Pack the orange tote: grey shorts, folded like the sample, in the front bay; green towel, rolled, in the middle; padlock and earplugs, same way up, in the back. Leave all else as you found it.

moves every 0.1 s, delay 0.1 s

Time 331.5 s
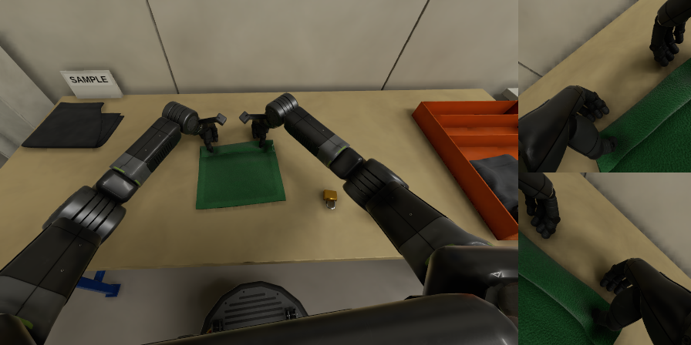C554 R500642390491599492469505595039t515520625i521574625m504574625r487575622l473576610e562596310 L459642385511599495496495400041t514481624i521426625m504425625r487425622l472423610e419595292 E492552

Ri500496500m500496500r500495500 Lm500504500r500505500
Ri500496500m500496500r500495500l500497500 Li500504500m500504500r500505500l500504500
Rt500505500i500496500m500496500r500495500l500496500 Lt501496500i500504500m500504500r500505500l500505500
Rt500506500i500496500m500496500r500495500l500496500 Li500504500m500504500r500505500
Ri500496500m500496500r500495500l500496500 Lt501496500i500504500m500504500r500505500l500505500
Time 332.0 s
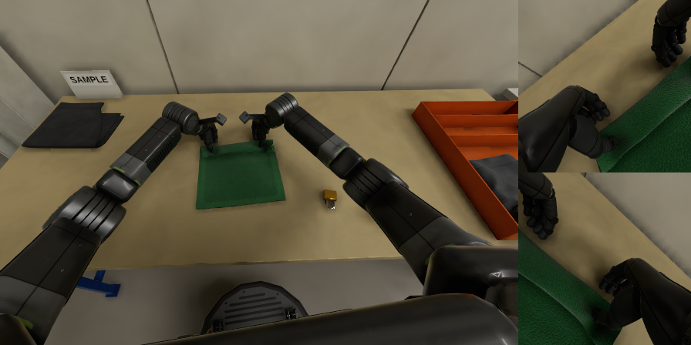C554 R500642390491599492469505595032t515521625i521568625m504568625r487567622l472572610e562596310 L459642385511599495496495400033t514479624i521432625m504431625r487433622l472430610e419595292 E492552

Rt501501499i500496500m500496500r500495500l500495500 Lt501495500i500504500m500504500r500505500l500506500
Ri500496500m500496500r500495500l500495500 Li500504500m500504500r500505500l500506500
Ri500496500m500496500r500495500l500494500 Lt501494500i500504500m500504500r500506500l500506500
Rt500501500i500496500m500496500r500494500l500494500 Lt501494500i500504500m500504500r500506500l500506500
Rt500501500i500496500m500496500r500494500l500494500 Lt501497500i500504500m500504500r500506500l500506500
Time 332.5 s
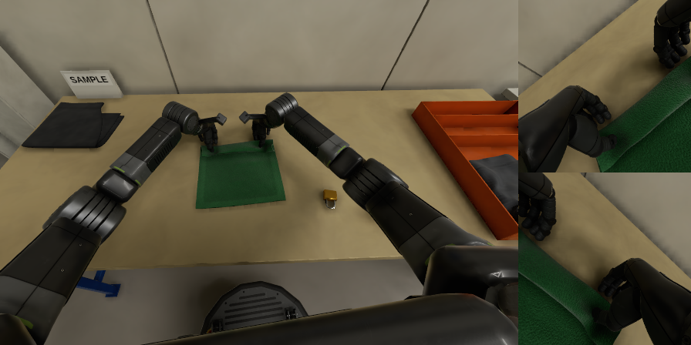C554 R500642391491599492469505595026t515521624i521562625m504562625r487560622l472564610e562596310 L459642385511599494496495400025t514477625i521438625m504437625r487441622l472438610e419595292 E492552

Ri500496500m500496500r500494500l500494499 Lt500499500i500504500m500504500r500506500l500506500
Ri500496500m500495500r500494500l500494499 Li500504500m500504500r500506500l500506500
Ri500495500m500495500r500494500l500494500 Li500504500m500504500r500506500l500506500
Ri500495500m500495500r500494500l500495500 Li500504500m500505500r500506500l500506499
Ri500495500m500495500l501495500 Li500505500m500505500l500505499
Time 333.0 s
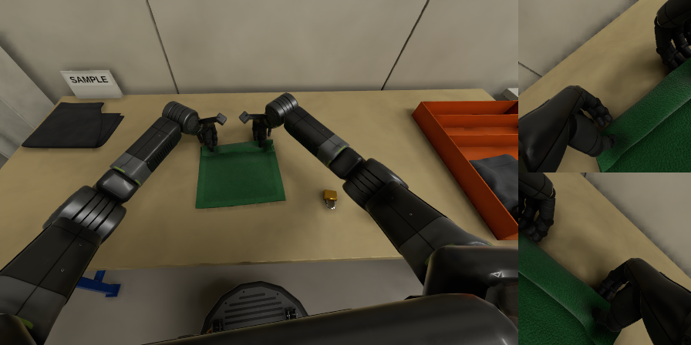C554 R500642391491599492469505595019t515521624i521556625m504555625r487550622l472555609e562596310 L459642385511599495496495400019t514477625i521444625m504443625r487450622l472447610e419595292 E492552

Ri500495500m500495500l501495500 Li500505500m500505500
R500502499i500495499m500495500 L499503499i500505500m500505500
Ri500495499m500495500 Li500505499m500505500
Rt501511499m500499499 Li500505499m500505500
R500503499t502525494i499491496m500496497 Lt502480496i499506497m500503498
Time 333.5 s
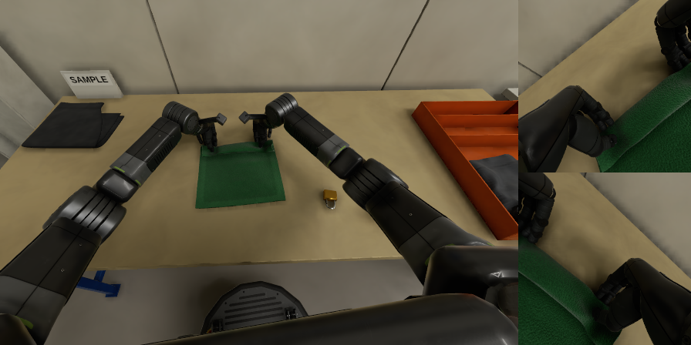C554 R500642391491599492469505595012t515521624i521549625m504548625r487547622l473549609e562596310 L459642385511599495496495400012t514477625i521451625m504451625r487453622l472451609e419595292 E492552

Rt504537488i498484492m501493495 Lt503467490i499512494m500505496
Rt504536486i498483492m501491496 Lt505459484i498516492m501508495
hold
Rt503532486i498482491m501490495 Lt503466485
Rt503533486m501490495 Lt503467485i496518491m499509496
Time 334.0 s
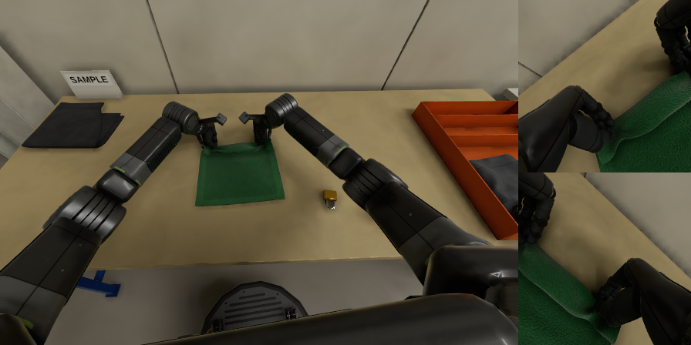C554 R500642391491599492469505595000t516532623i521546624m504547625r487547622l473549609e562596310 L459642385511599495496495400000t516464623i522452625m506452625r487453622l472451609e419595292 E492552

Rt504534485 Li497519490m499510495
L500502498t504477488i497519490
Lt505477488
R500503498i498481490 L499503498m501507496
hold
hold
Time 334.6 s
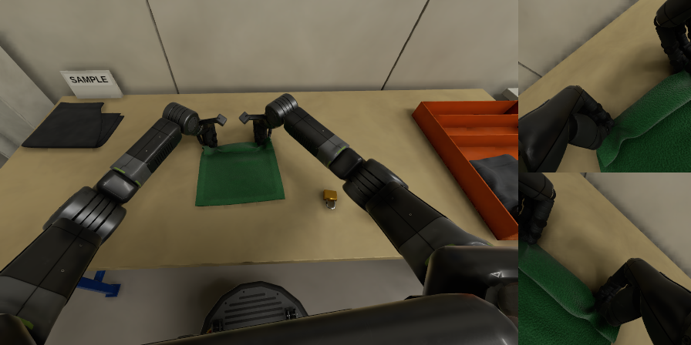C554 R500642390491599492469505595000t516533623i521547625m505547625r487547622l473549609e562596310 L459643385511599495496496400000t514456621i522452625m505456624r487453622l472451609e419595292 E492552

hold
R500502499
L500503498
R500503499
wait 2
R500500498502500500500 L499501498501500500500
R500497498504500500500 L499498498503500501500
R501493497506500501500 L499493497506500501500
R501489496509500501500 L500489497509500501500
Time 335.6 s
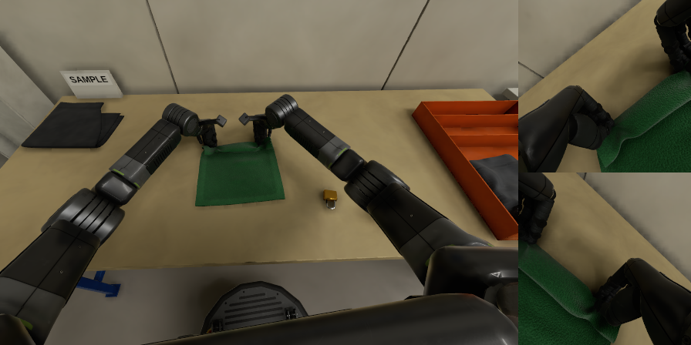C554 R500642390491599495469502595000t516533623i521547625m505547625r487547622l473549609e563597309 L459642385510599498496498400000t515456621i522452625m505456624r487453622l472451609e418596290 E492552

R502487494511500502500 L500487496511500502500
R501486492512500502500 L500486494512500502500
R502488491513500502500 L501488492512500502500
R501489490513500502500 L501489491513500502500
R501491490512500502500 L501492489512500502500
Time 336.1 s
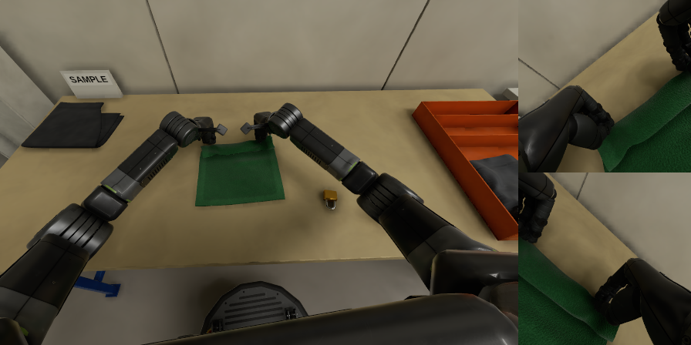C554 R501636388488598515470482593000t516534623i521547625m505547625r487547622l473549609e570602304 L459636383507598517496518402000t515456621i522452625m505455624r487453622l472451609e413600285 E492552

R501494493508500501500 L501495492508500501500i497516491m500503496r500496499l500497500
Ll500496500
Lr500496500
R500499500 L500499500t504480490i497516492
Lt502488494i498511495m500503499
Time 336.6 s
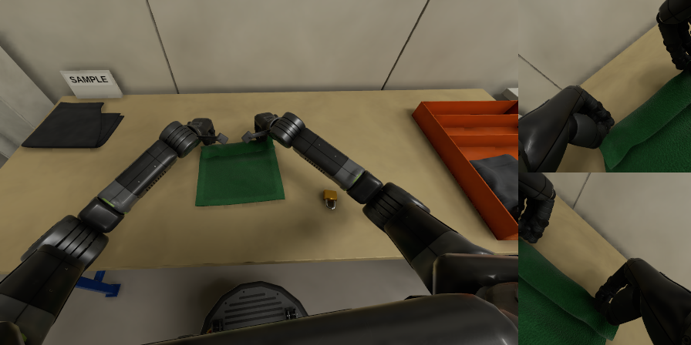C554 R501634386487596524470473591000t516534623i521547625m505547626r487547622l473549609e574605300 L459635381506596526495527404000t514454620i522451625m504453623r487450621l472448609e410603280 E492552

Lt501497498i499506497m500501500
Lt501500499i499504499m500497501r500497500l500497501
L500498499498500500500t500513502i499490502m499487502r500491500l498489502
L500498500496500499500t499526503i501477502m498477503r500480501l499480502
L500497501493500499500t499530503i500473501m499475502r500478500l500479500
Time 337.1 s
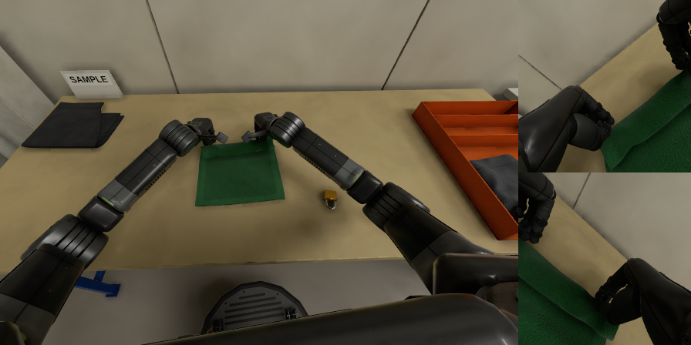C554 R501634386487596524470473591000t516534623i521547625m505547626r487547622l473549609e574605300 L459634381506597525495525403000t515460621i522447626m503446625r487444622l471441610e410603280 E492552

L500497502492500499500t499521502i500479500m501485500r501485500
L500497503491500499500i499487498m501488499r500490499l502492499
L499498503491500498500t501503500i499496498r500494500l501494499
L499498503491500498500m500495500
L499498503491500498500
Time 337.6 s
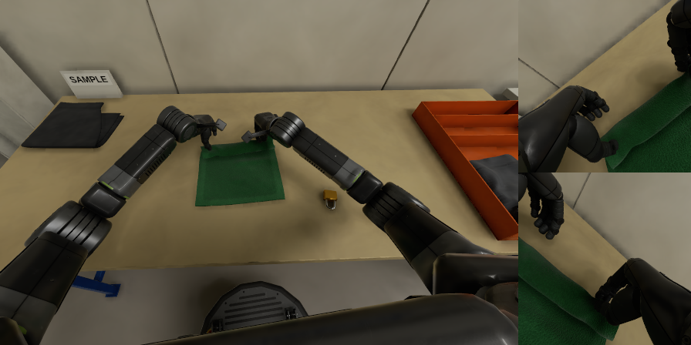C554 R501634386487596524470473591000t516534623i521547625m505547626r487547622l473549609e574605300 L459634382509599510496511401050t514486624i522421626m503422625r487422622l473420610e412599285 E492552

L500499503490500499500t501499501i499501500m501500500
L500500503490500499500
L500501504490500499500
L499502504492500499500
L499503503493500499500
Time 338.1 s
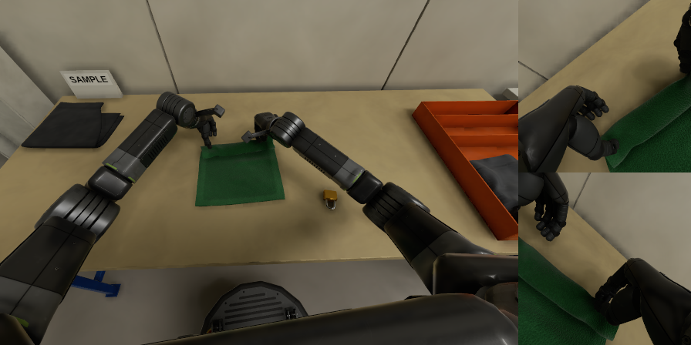C554 R501634386487596524470473591000t516534623i521547625m505547626r487547622l473549609e574605300 L459634384511599493496493400049t515485624i521422626m504421626r487421622l473419609e417593291 E492552

L500505502
L500505501498500500500
L500506500
L500505499
L500505499
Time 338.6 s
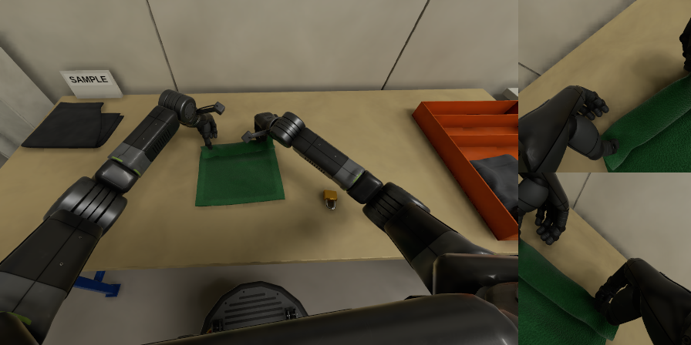C554 R501634386487596524470473591000t516534623i521547625m505547626r487547622l473549609e574605300 L459637385512598487496488401048t515485624i521422626m504421626r487421622l473419609e421591294 E492552

L500504499
hold
hold
L499499499
hold
hold
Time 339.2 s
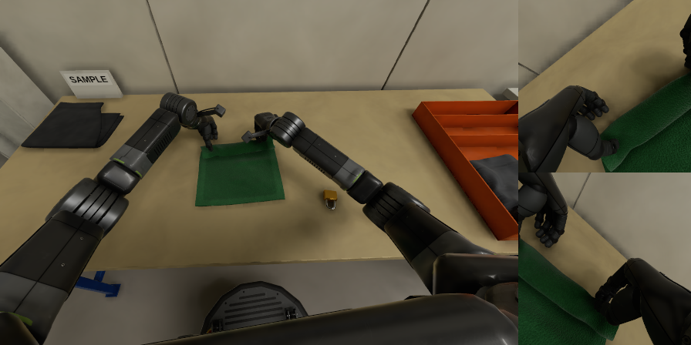C554 R501634386487596524470473591000t516534623i521547625m505547626r487547622l473549609e574605300 L459639385512599487496488401048t515485624i521422626m504421626r487421622l473419609e421592294 E492552

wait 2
L500500499
L500501498
L501503498
L501503498
L501503499
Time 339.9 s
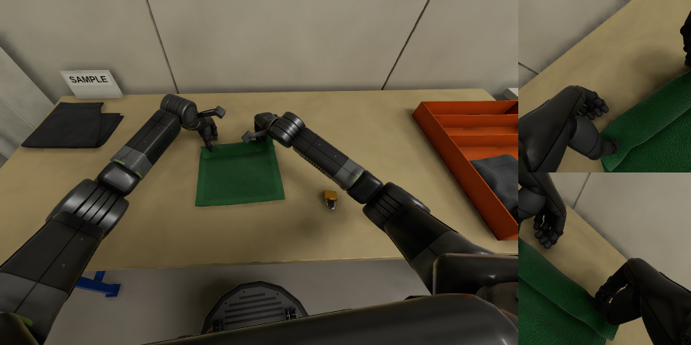C554 R501634386487596524470473591000t516534623i521547625m505547626r487547622l473549609e574605300 L459640384512599487496488401048t515485624i521422626m504421626r487421622l473419609e421592294 E492552

L501503499
L501503499
L500503498
L500503498
L500503498
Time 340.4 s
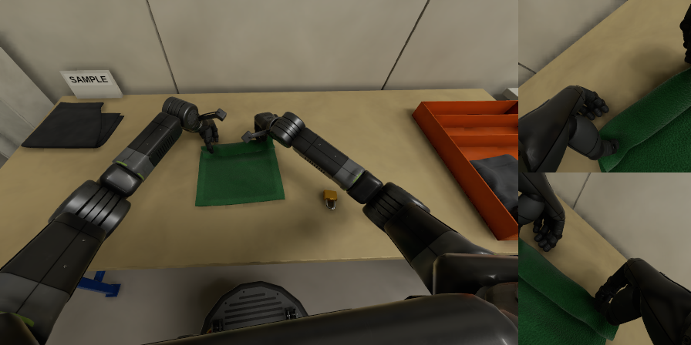C554 R501634386487596524470473591000t516534623i521547625m505547626r487547622l473549609e574605300 L459642384512599487496488401048t515485624i521422626m504421625r487421622l473419609e422593293 E492552

L500504498
R500499499
hold
L501504497
hold
Lm499500501
hold
L500504498t501499500
hold
Lm500499501
Lt501497500i500503500m500502501r500503500l500502500
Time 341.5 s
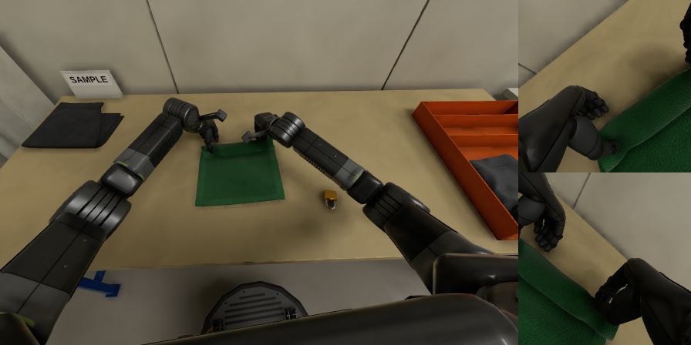C554 R501634386487596524470473591000t516534623i521547625m505547626r487547622l473549609e574605300 L459642385511599488496489401048t515485624i521422626m504422625r487421622l473419609e422593294 E492552

L500504497t501495500i500505500m500505500r500506500l500505500
Li500505500
Lt500495500i500506500m500505500r500506500l500505500
Lt500495500i500506500m500504501r500506500l500505500
Li500506500m500504501r500506500l500505500
Lt500494500i500506500m500504501r500506500l500505500
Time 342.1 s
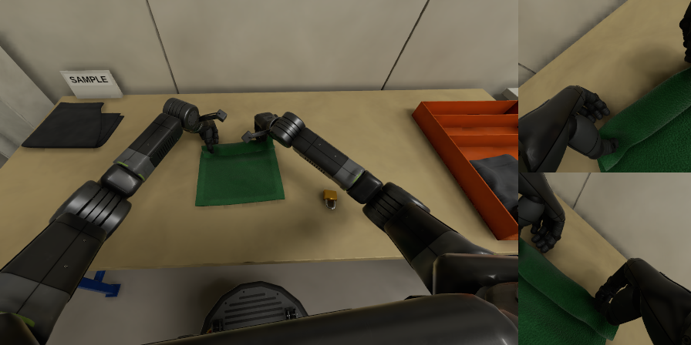C554 R501634386487596524470473591000t516534623i521547625m505547626r487547622l473549609e574605300 L459643385511599488496488401040t515483625i521430626m504428625r487429622l473425609e422593294 E492552

Li500506500m500505500r500506500l500505500
Lt500493500i500506500m500505500r500506500l500505500
Lt500496500i500506500m500505500r500506500l500505500
Lt501497499i500506500m500505500r500506500l500505500
Li500506500m500505500r500506500l500505500
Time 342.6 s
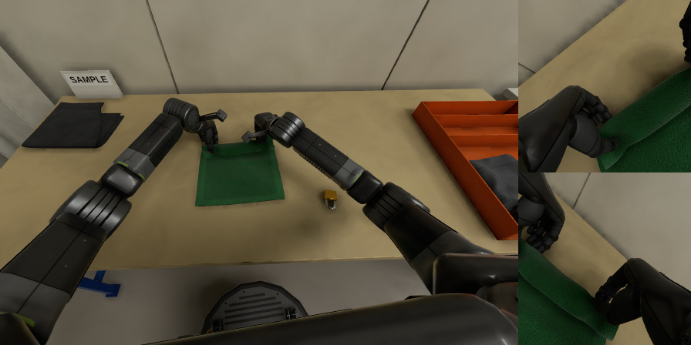C554 R501634386487596524470473591000t516534623i521547625m505547626r487547622l473549609e574605300 L459643385512599487496488401030t514481625i521439626m504435625r487438622l473433609e422593294 E492552

Li500506500m500505500r500506499l500505500
Li500507500m500505500r500506499l500505500
L500503498i500507499m500505500r500506500l500505500
L500504498i500507498m500505500r500505500l500505500
Li500506498m500505500r500505500l500505500
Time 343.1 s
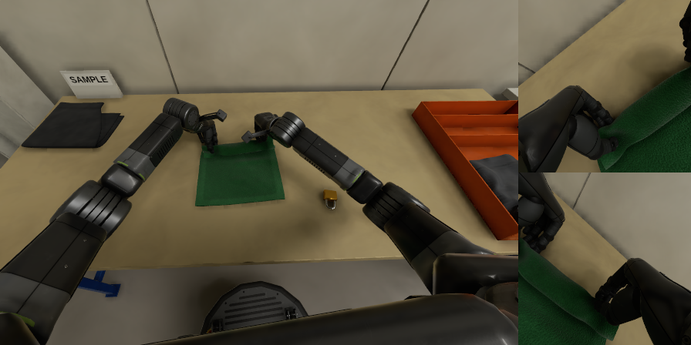C554 R501634386487596524470473591000t516534623i521547625m505547626r487547622l473549609e574605300 L459643384512598487496487401022t515482624i521448626m504443625r487447621l473441609e422593294 E492552

Lm500505500r500504500l500505500
Lm500506500l500505500
Lm500506500l500505500
Lt500491500i499500500m500501499l500504500
Lt501482497i499505498m501502498
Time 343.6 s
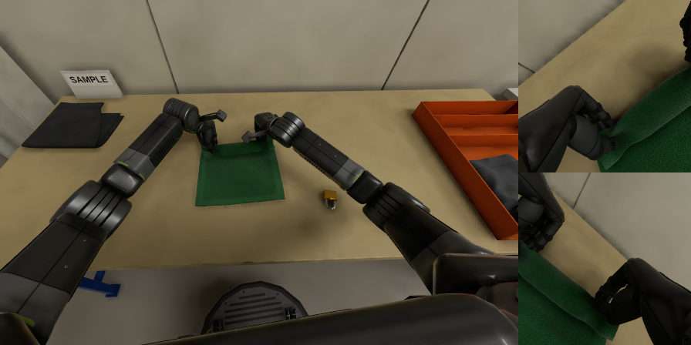C554 R501634386487596524470473591000t516534623i521547625m505547626r487547622l473549609e574605300 L459643385512598487496488401016t515482624i521452625m504451626r487453622l473448609e422593294 E492552

Lt502473495i499510496m501504497
Lt502472493i499512495m501506497
Lt502475493
Lt502475493m500507498
hold
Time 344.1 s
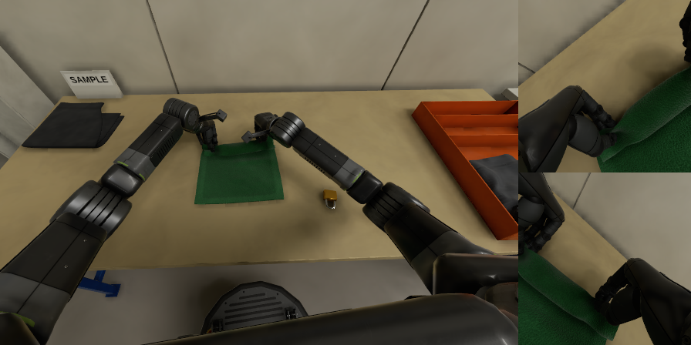C554 R501634386487596524470473591000t516534623i521547625m505547626r487547622l473549609e574605301 L459643385512598487496487401007t516475624i524456623m505452624r487453622l473451609e422593294 E492552

Lt501474493i495507497
Lm501507497
Lt501473493i496508496
Lt502474492i499510495
L499504499i500511495
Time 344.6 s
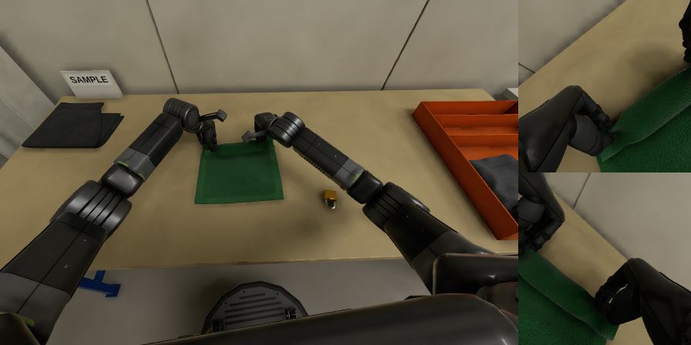C554 R501634386487596524470473591000t516534623i521547625m505547626r487547622l473549609e574605301 L459643385512598487496488401006t515474624i519454624m504453626r487453622l473451609e422593294 E492552

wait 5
L499503499
hold
L499504499
hold
hold
L499501498503500500500
R500499499 L499498497505500500500
R499499498501500500500 L499494496508500501500t502474492
